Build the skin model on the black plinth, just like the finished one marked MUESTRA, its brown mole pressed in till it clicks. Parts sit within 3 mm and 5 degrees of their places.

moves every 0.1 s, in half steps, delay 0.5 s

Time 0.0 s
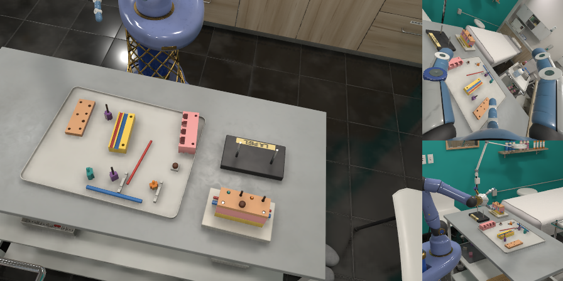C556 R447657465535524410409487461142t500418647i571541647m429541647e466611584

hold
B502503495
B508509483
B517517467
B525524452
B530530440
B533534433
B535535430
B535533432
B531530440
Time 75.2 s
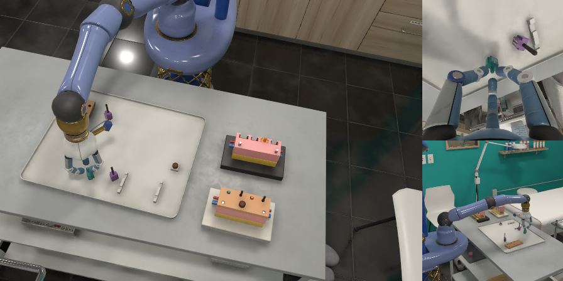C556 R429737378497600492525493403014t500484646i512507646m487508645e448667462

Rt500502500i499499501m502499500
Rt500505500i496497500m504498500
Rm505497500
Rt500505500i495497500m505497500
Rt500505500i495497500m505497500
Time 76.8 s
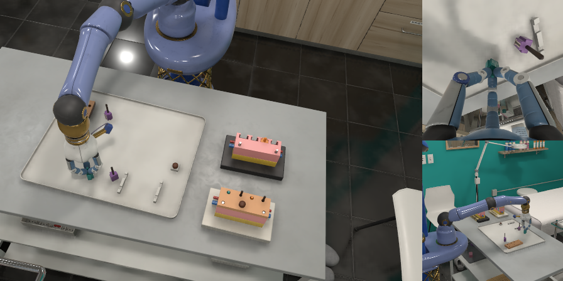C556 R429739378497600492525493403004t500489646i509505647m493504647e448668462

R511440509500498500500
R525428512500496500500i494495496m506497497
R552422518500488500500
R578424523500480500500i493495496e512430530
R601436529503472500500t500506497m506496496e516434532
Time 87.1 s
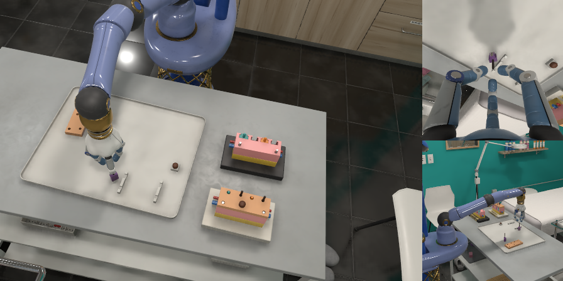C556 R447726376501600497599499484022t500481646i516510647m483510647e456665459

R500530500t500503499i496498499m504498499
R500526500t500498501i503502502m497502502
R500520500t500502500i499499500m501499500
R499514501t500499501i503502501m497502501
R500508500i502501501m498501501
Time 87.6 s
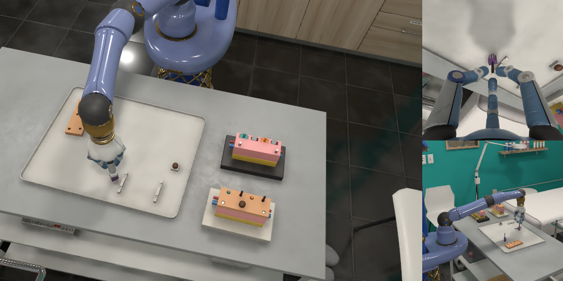C556 R447731376500600498599499484014t500484646i512507645m487507645e456668458

hold
hold
hold
Rt500505500i496498500m504498500
hold
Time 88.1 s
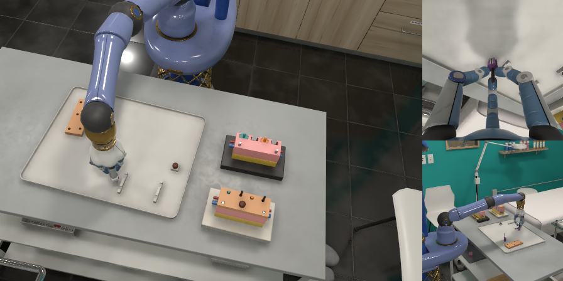C556 R447738376500600498599499484012t500485646i511507646m488507646e455669458

Ri496497500m504498500
Rt500505500i495497500m505497500
hold
Rt500499500i500500499m505497500
Rt500501499i498498498m501499499
Rt500505498i493495496m505497497
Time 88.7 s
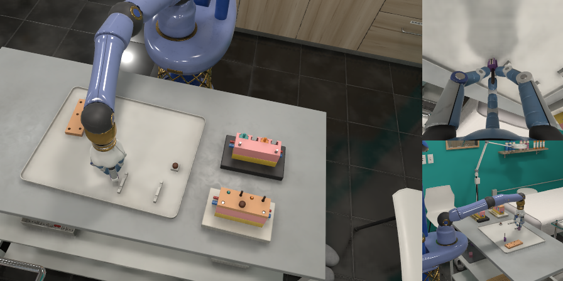C556 R447738376500600498599499484010t500488646i511507647m489507647e455670458

Rt500508497i490494496m506497496
Rt500506498i493495497m505498497
hold
hold
R499482501t500505497
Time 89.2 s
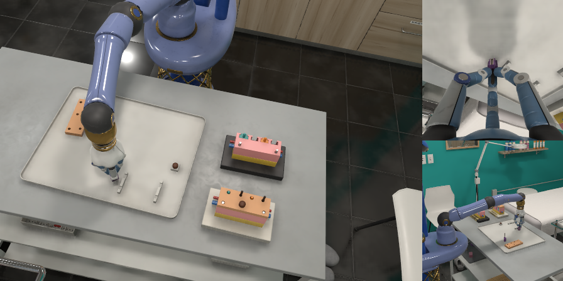C556 R447738376500600498599499484004t500489647i509506647m493504647e455670458

R500460503
R507438505
R517426506500502500500
R539416510500508500500
R564414517500512500500
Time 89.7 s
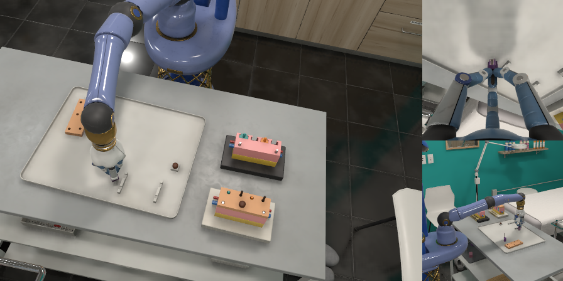C556 R447738376500600498599499484002t500491647i508505647m493504646e455670458

R588426522500516500500i493494496m505497497e522440518
R607442524501522499500t500506497i492494495m506497497e528446518
R618460527501526499500t500507497i492493494m507496496e533452515
R625472529501528499500i491493494e541458511
R625484529501528499500e545468507
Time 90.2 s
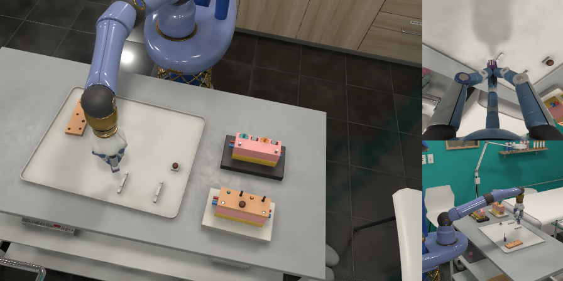C556 R451722377500600497598499482002t500491646i508505647m493504646e458661460

R625490526501528499500e549474503
R626496527501528499500i492493495e552480501
R626498527500530500500e557486499
R626500527500530500500
R626500527500528500500
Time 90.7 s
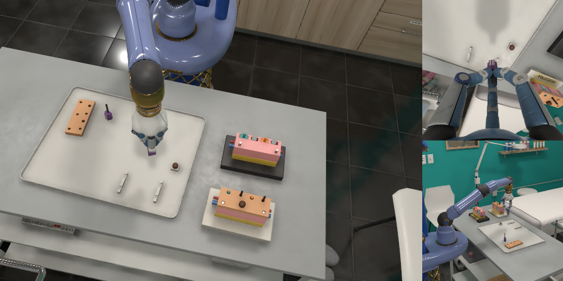C556 R479708383500600497593499462001t500491647i508505647m493503646e466647464

R625500526501528499500
R625500526500528497500
R625502526499526499500
R623502527500524500500
R619502526500518500500
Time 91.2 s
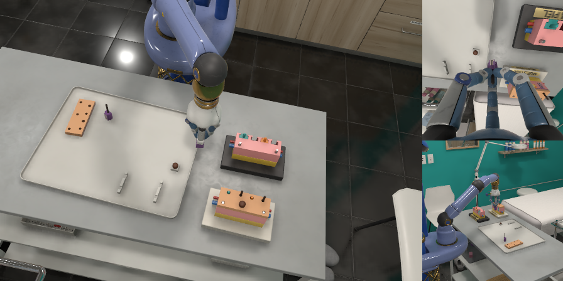C556 R513707389498600497579500439001t500491647i508505647m493503646e480642465

R609506524499514499500
R591510519499508499500
R567518514
R537528507i493493496m506498497
R511532503t500505497i494494496m504499498
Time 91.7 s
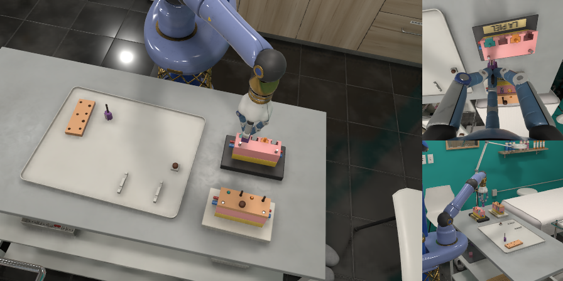C556 R546707396498600498562499422001t500491647i508505647m493503646e501645463

R500520500
R497508500m504498498
Rt500506497e490500495
hold
R500498500500502500500
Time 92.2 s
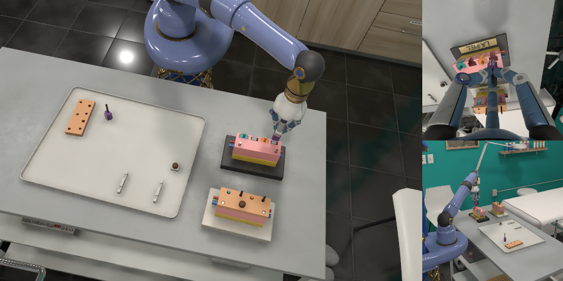C556 R568711400498600498557499418001t500491647i508505647m493504646e516653463

hold
R500500500
hold
hold
hold
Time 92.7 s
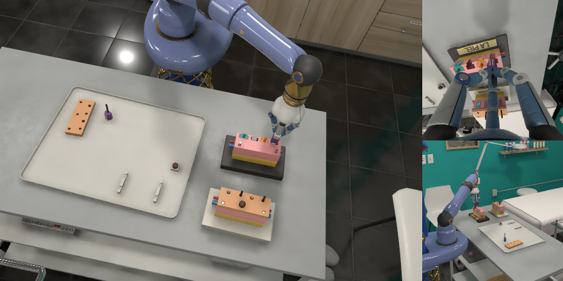C556 R567714400499600498557499418002t500491646i508505647m493504646e515653462

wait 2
R500502500500498497500
R500504500502494496500
R500504500502492496500
R500506500503492494500
R500506500503494494500
R499506499
R500504500
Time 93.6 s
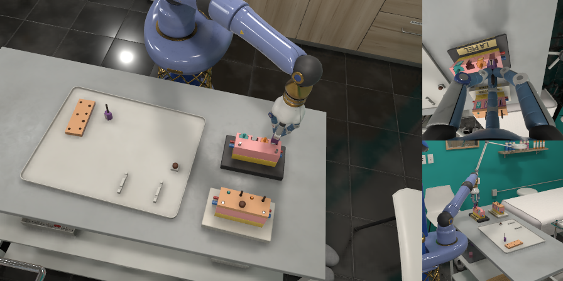C556 R568714400499600498557499418002t500491646i508505647m493504646e515653462

R500504500
R500506500
R500510500
R499512501
R499510501
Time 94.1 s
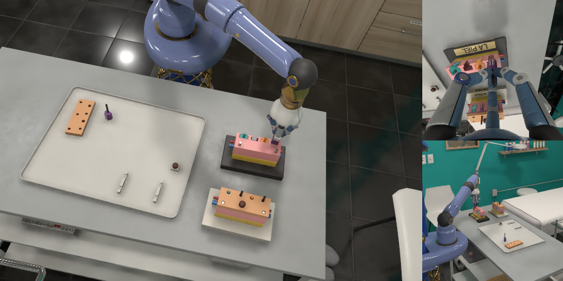C556 R568716400503600500561498421002t500491646i508505647m493504646e513653461

R500510500
R500510500
R500512500
R499510499m503498498
R499510499
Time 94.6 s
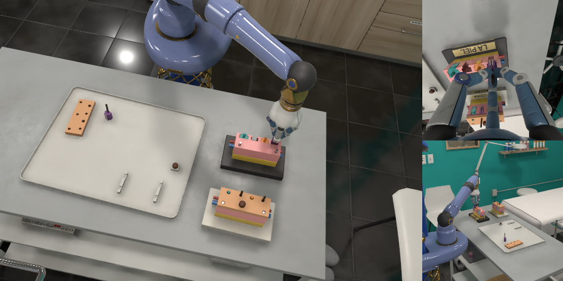C556 R568718400503600500561498421002t500491646i508505647m493504646e512654461

R500510500
R500510500
R500510500
R500508500
hold
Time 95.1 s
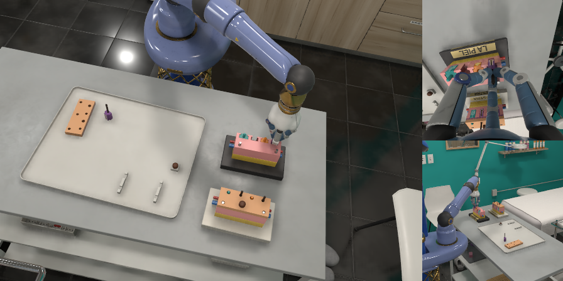C556 R568721400503600500561498421002t500491646i508505647m493504646e512654461

R500502500
hold
hold
R500500500t500507497i493494496m505497498
hold
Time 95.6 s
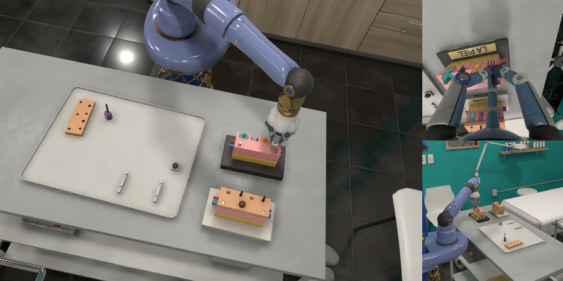C556 R568724399503600500561498421002t500491646i508505647m493504646e512655460

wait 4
Rt500503499i496497498m502499499
Rt500500499i499500500m501500500
Rt500499500i501500500m499501500
Rt500498500i502501500m498501500
Rt500498500i502501500m498501500
Rt500497500i503501500m497501500
Rt500495500i505502500m495503500
Rt500496500i504502499
hold
hold
R499490501m499501500
R499472501
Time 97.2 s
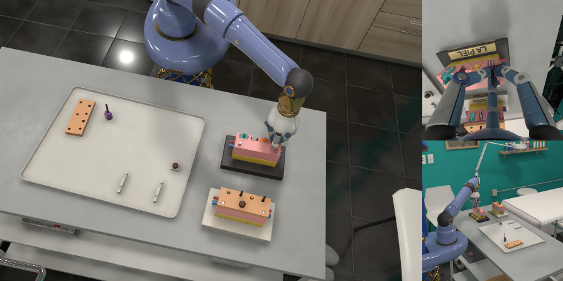C556 R568724399503600500561498421007t500488647i510506647m491505647e512655460

R496452501t500497500i502502500m497502500
R493436498
R466442496497498494500i502501500
R424466494492494483500
R386486494481486468500
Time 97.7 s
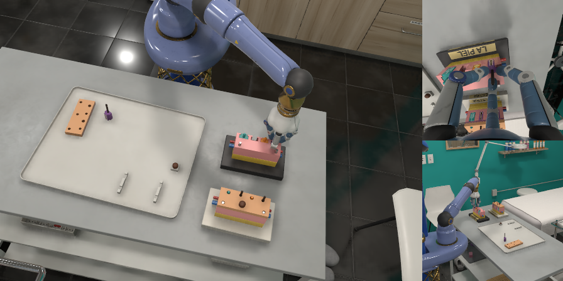C556 R568723399503600500561498421016t500484647i514508646m486507647e512655460

R371496497471476454500e306418552
R373498498459468450500e302444566
R377500500451464456500e312478571
R385500503443464465500e325508570
R389502504437464474500
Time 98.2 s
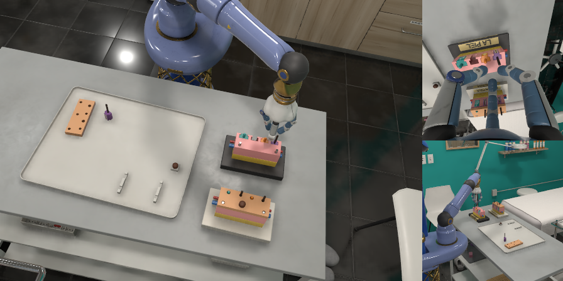C556 R560711399508600497562492422022t500481647i516509646m484509647e503646463

R388500508434464485500
R383498515435466503500
R380498524440468520500
R381498531448468535500
R381500537454470545500
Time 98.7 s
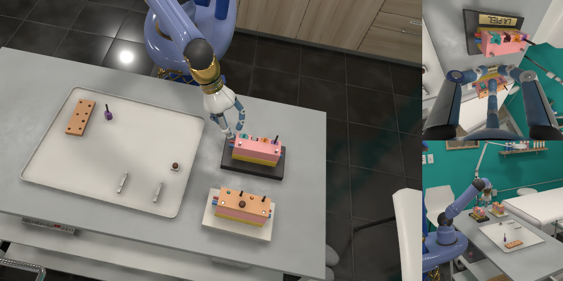C556 R529711398547583469569444454022t500481647i517509646m484509647e455634480

R382500541460470551500
R388500544471468557500
R394498544488468563500
R401500546505466567500
R408500545520464566500
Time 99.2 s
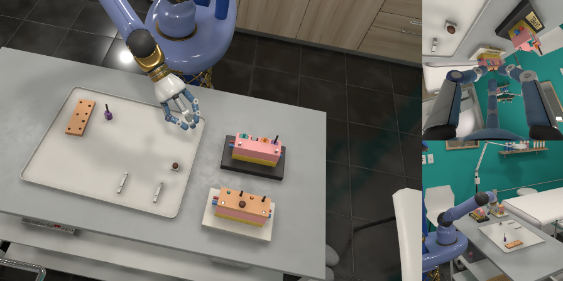C556 R499710402554564445581442512022t500481647i517509646m483509647e425644502

R406504543532462561500
R405506544540462555500
R403516546548464546500
R408526545551472534500
R421538538544480524500
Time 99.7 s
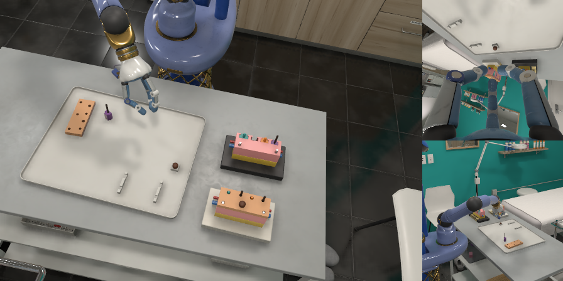C556 R469710415534577446589493546022t500481647i517509646m483509647e418645522

R444548528531488515500
R467550517518494508500e491524473
R487544507510498505500
R499532501
hold
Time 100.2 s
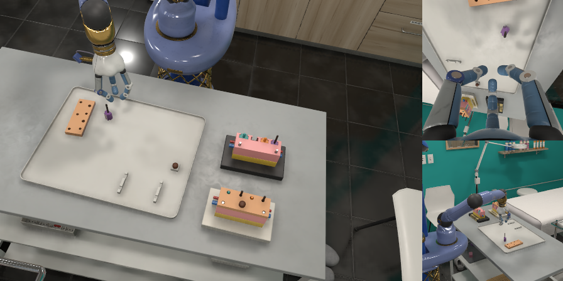C556 R444714428507599484568506573022t500481647i517509646m483509647e421642517

hold
hold
R500506500t500501499i499500499m502499499
R500516500t500505498i495497498m506497497
R501522501t500502500i499499500m502499500
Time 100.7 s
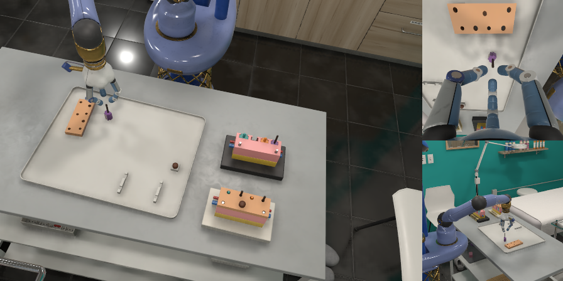C556 R435726433501600500563499578022t500481647i517509646m483509647e420646511

R501526501t500501500i499499500m502499500
R501530501t500503499i496498498m504497498
R500532500t500499500i500501500m499500500
R500530500t500503499i497498499m503498499
R500524500t500504499i495497498m505497498
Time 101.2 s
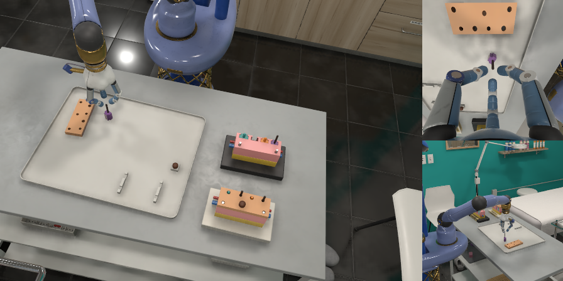C556 R435728433501600500563499578019t500482646i515509646m485509646e419647510

R500518500t500505498
R500512500t500498502i502502502m497502502
Rt500496502
Ri505503503m494504503
Rt500501500i500500501m500500501
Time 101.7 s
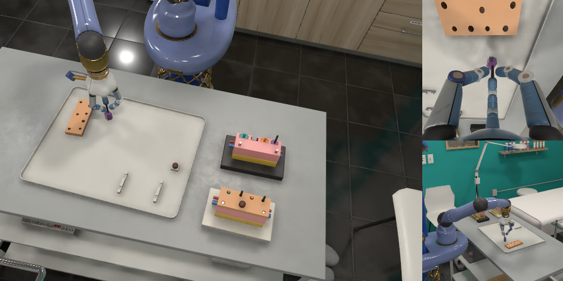C556 R435735433501600501563499578014t500484645i513507645m488507645e418650509

Rt500504500i497498500m504498500
hold
Rt500504500i496497500m504498500
Rt500504500i496498500m504498500
Rt500504500i496498500m504498500
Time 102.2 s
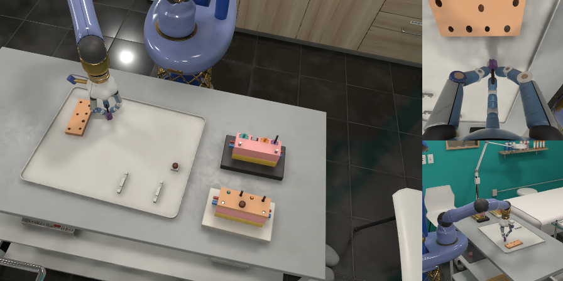C556 R435738433501600501563499578014t500485646i513508646m487507646e418651508

Rt500501500i500499500m504497500
Rt500502499i497498498m503498498
Rt500505497i492495495m507496495
hold
Rt500504498i494497497m505497497
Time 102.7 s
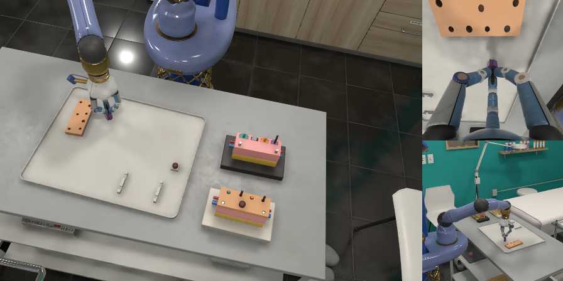C556 R435738433501600500563499578005t500490646i509505647m491505647e418651508

hold
hold
R500482500t500504498i494496497e500498503
R501460499500502500500e504488507
R507440499500504500500m506497497e512474508
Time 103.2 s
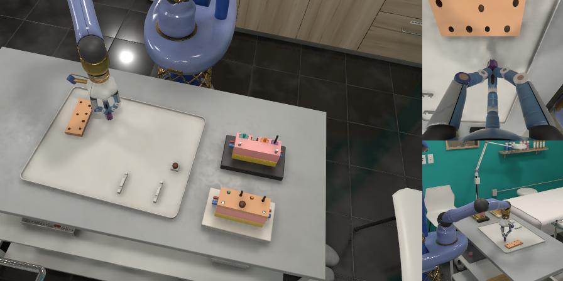C556 R435738433501600500563499578002t500491646i508505646m493504646e418651508

R516428496500510500500i494496496e521466505
R537416490501522501500t500505497m506497496e533456497
R563414485501536501500t500506497i493495496m507496496
R587428479500554500500
R600444476500568500500
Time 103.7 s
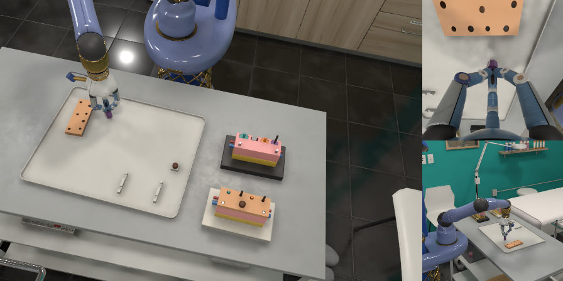C556 R435734433501600500563499577002t500491646i508505646m493504646e418650509

R604460474501576499500
R604474474501578499500e565464459
R603484476500580500500e564472460
R603490476500580500500
R603494476499578499500
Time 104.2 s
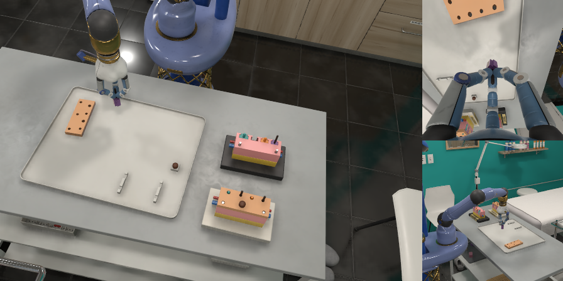C556 R448714430500600500582500558002t500491646i508505646m493504646e428637507

R603496476499578499500
R603498476499580499500
R603500476497580500500e564498457
R603500476497580500500
R603500476499578499500
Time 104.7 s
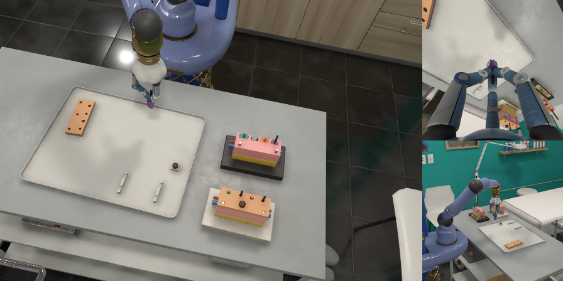C556 R475707423499600500600501491002t500491646i508505646m493504646e446628496

R604500474499578499500
R606500476497580500500
R610500474497578500500
R614502473497572500500e578534458
R616502472497558500500
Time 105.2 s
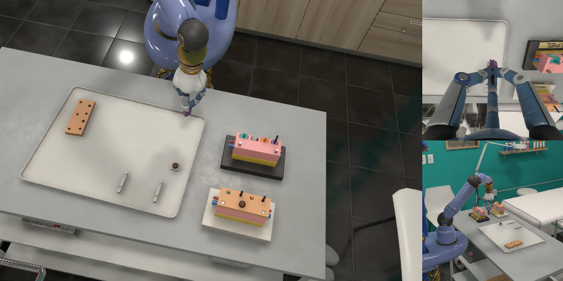C556 R503707416499600499568500427002t500491646i508505646m493504646e464626485

R609504473497544500500
R590512479497528497500
R567520484497514497500
R534528490
R510532496
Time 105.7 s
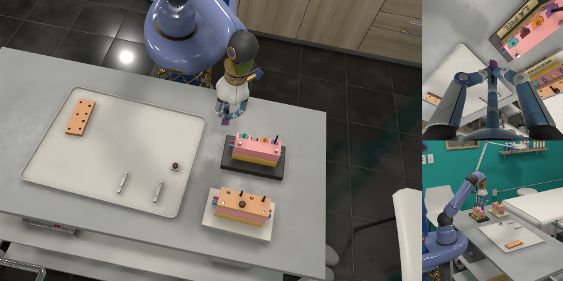C556 R532707408499600499505499400002t500491646i508505646m493504646e485631473

R499522499
R497508500500500500500
hold
hold
hold
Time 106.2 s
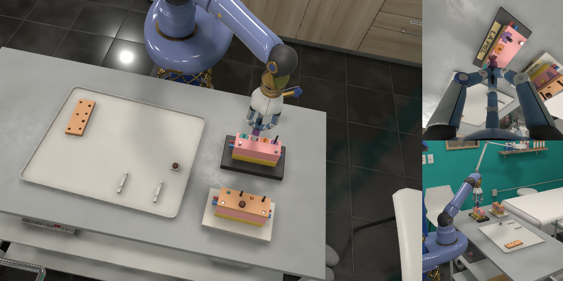C556 R552711403499600498482498402002t500491646i508505646m493504646e501641466

R500500500499494499500
R500502500499490499500
R500504500500488497500
R500504500500486497500
R500504500500486497500
